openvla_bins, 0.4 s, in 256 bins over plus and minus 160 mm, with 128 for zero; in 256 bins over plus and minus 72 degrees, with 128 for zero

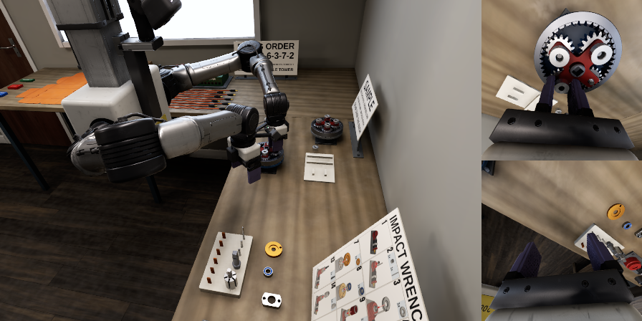R 15 28 859, 8 79 61, 54 48 -69, 79. L 133 -58 1099, 8 79 61, -31 -56 76, 25. Base. Camera 727, -8 -79 -61

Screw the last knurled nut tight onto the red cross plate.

128 128 128 128 128 128 215 130 124 126 128 127 127 105 128 128 128
